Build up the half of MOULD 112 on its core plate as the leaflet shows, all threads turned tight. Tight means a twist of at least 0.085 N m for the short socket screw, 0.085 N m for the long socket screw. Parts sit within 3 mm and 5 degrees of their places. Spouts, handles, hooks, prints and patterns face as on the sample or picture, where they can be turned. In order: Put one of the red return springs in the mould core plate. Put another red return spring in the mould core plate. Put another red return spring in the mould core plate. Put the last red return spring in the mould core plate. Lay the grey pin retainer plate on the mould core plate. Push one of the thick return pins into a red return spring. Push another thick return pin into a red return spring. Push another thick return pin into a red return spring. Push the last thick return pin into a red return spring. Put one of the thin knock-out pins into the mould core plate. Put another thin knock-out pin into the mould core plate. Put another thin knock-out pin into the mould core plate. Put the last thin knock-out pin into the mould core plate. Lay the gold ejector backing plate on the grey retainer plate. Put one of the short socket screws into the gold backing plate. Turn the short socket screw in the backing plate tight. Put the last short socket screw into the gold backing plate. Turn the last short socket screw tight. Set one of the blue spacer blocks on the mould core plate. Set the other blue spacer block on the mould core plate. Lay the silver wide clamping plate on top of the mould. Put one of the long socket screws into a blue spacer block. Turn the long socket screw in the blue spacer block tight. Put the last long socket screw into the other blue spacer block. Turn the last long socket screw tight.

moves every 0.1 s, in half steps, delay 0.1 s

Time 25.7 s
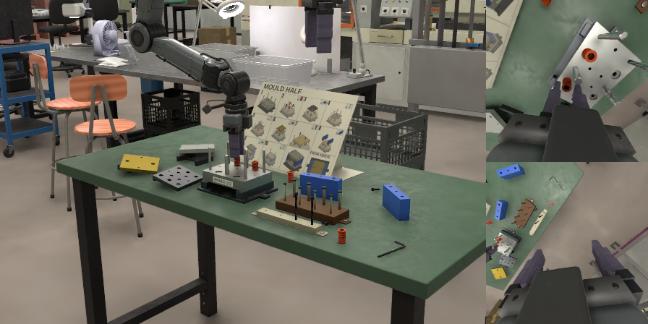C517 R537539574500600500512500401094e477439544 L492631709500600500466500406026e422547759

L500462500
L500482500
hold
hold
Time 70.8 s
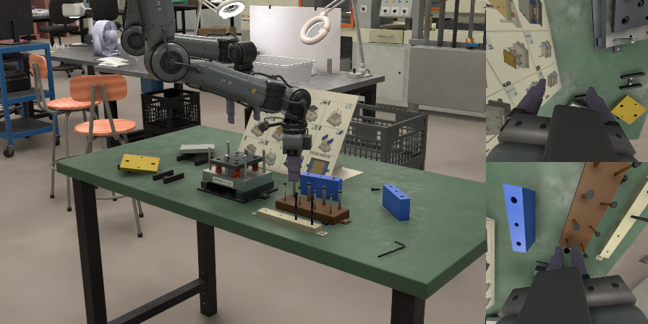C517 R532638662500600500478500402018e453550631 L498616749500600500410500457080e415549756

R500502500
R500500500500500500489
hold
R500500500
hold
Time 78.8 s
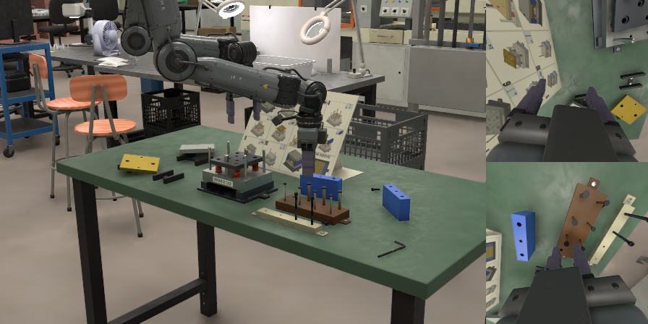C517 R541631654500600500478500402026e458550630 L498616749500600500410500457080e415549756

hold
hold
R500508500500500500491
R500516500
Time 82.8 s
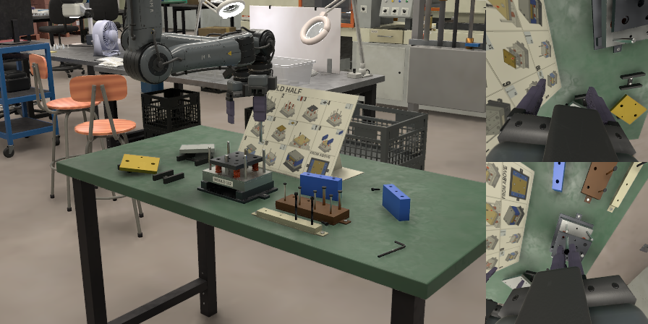C517 R509602693500600500478500402010e442551632 L497616749499600500410499457080e415549756

R491534513
R498532504
R500522502
R500510500
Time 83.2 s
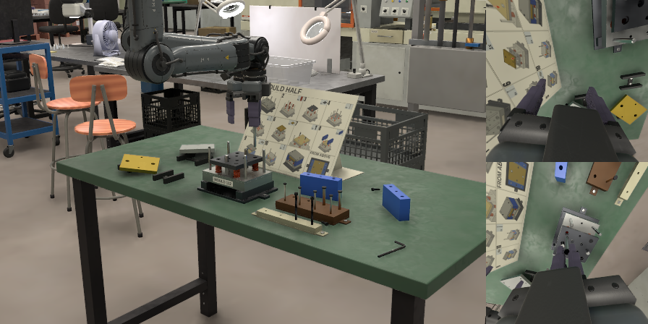C517 R506608697500600500478500402010e442551632 L498616749500600500410499457080e415549756

hold
hold
R500510498
R500518498
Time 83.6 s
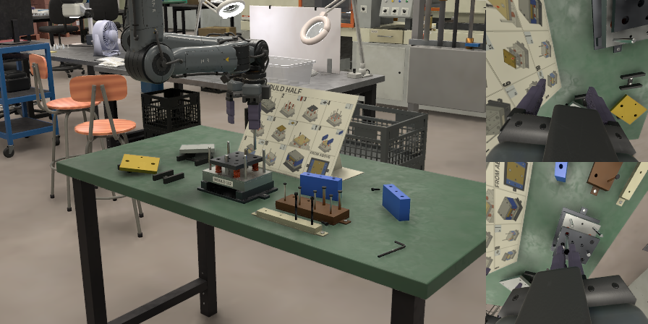C517 R506609697500600500478500402010e443551632 L498616749500600500410499457080e415549756

R500524500
R500528502
R500522500
R500514500
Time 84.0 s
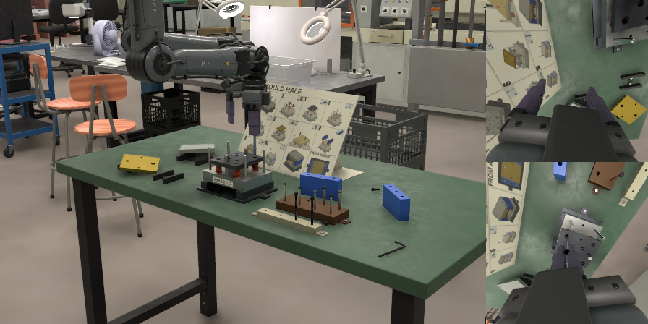C517 R505614697500600500478500402010e443551631 L498616749500600500410499457080e415549756

R500510500
R500506500
hold
R500502500
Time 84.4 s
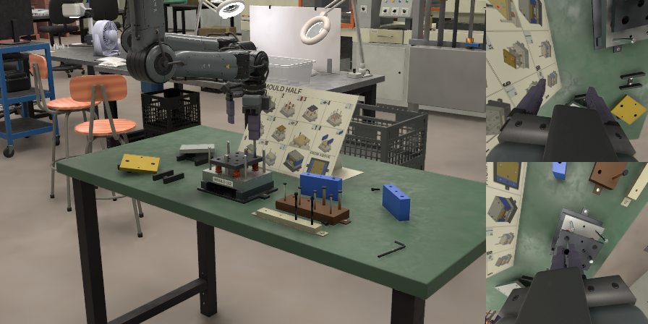C517 R505617697500600500478500402010e444551631 L498616749500600500410499457080e415549756

hold
hold
R500506500
R500516500
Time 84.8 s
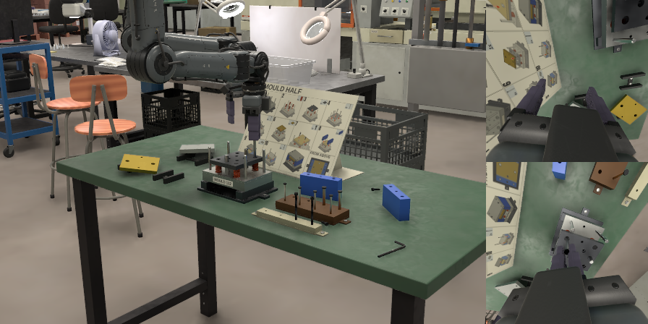C517 R505617697500600500478500402010e444551631 L498616749500600500410499457080e415549756

R500528500
R500536500
R500540500
R500540500
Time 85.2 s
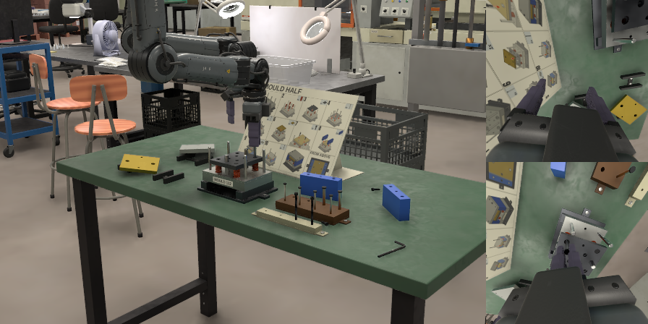C517 R505623696500600500478500402010e445551632 L498616749500600500410499457080e415549756

R500532500
R500522500500500500510
R500512500500500500505
hold
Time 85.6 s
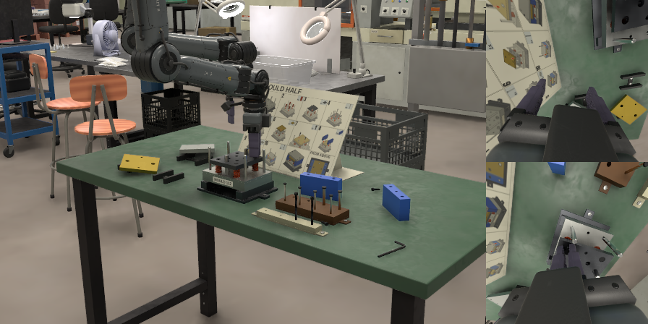C517 R505630696500600500478500402010e446551632 L498616749500600500410499457080e415549756

hold
hold
hold
hold
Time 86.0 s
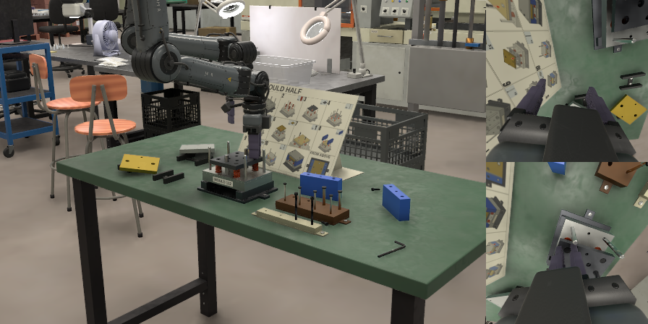C517 R505631697500600500478500402015e446551632 L498616749500600500410499457080e415549756

hold
hold
hold
R500486500
R500466500
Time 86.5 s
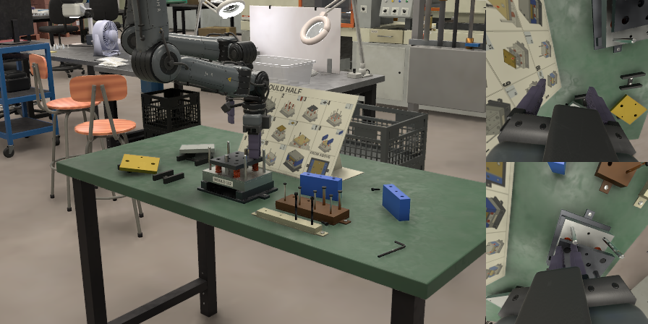C517 R505631696500600500478500402015e446551632 L498616749500600500410499457080e415549756

R505438494
R511418489
R523418472
R538430456500500500511
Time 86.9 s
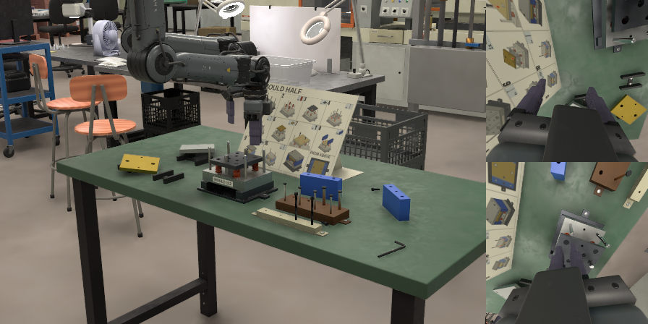C517 R507618695500600500478500402015e444551631 L498616749500600500410499457080e415549756

R554462437
R565496426
R568522422498500500500
R568538424
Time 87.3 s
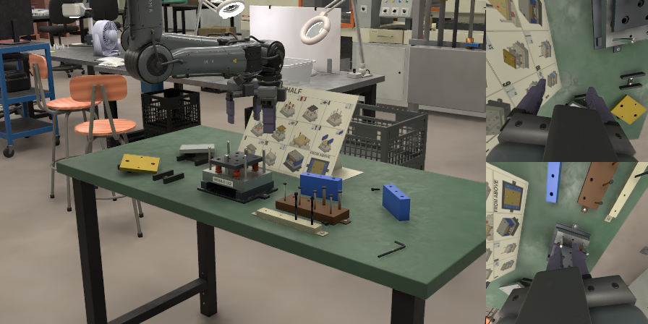C517 R518609682500600501478501402026e442551632 L498616749500600500410499457080e415549756

R568546424
R566548424
R566548422
R566546424e558494484
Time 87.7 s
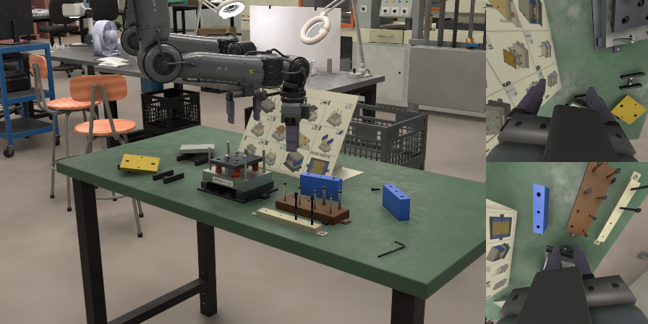C517 R533619665500600500478500402026e450551633 L498616749500600500410500457080e415549756

R563544428
R557540433
R541530454
R525518472
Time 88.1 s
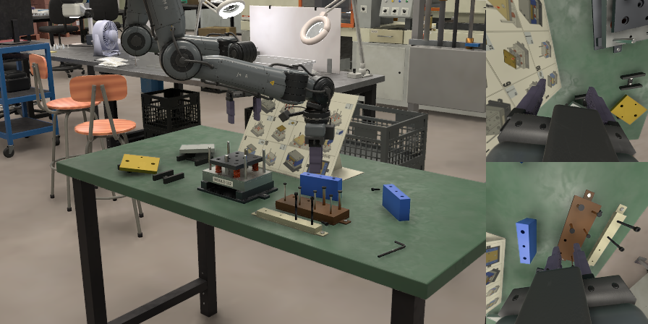C517 R546629649500600500478500402026e463549629 L498616749500600500410500457080e415549756

R511508487
hold
hold
hold
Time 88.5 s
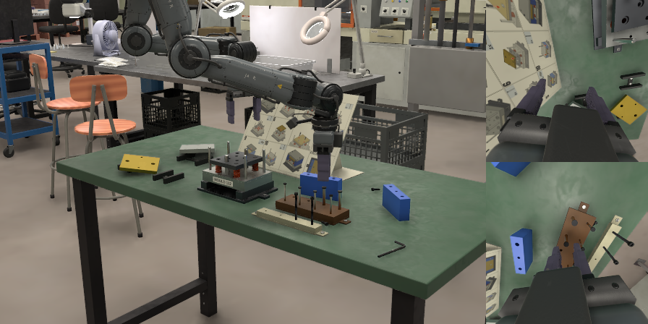C517 R550631645500600500478500402026e466548628 L497616749500600500410499457080e415549756

R500506500500500500491
R500516500
R502524500
R502526500
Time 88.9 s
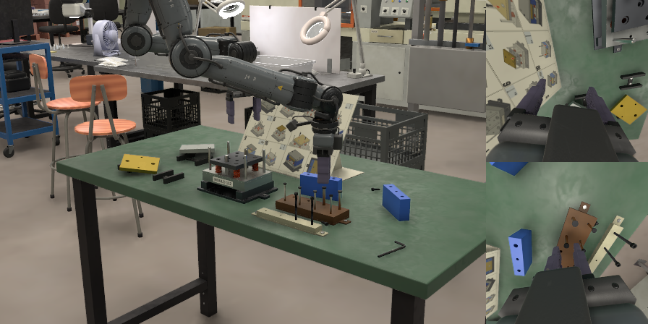C517 R550634646500600500478500402026e467548628 L498616749500600500410499457080e415549756

R502524500
R500518500
R502508500
R502502500
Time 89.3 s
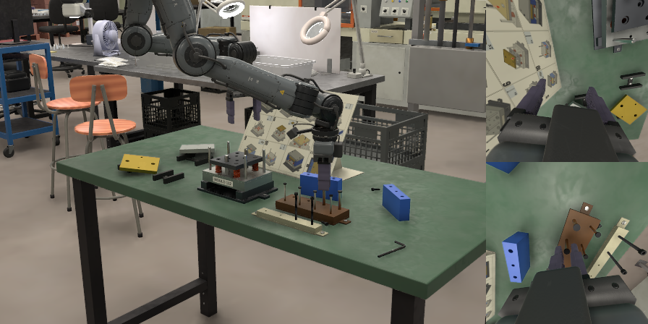C517 R550638645500600500478500402017e470547628 L498616749500600500410499457080e415549756

hold
R500500500500500500489
hold
hold
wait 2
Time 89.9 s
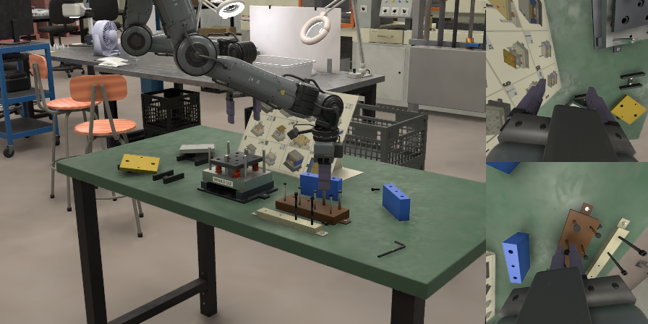C517 R550638645500600500478500402011e470547628 L498616749500600500410499457080e415549756

hold
R500500500500500500496
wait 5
R500486500
R498468500
R498450502
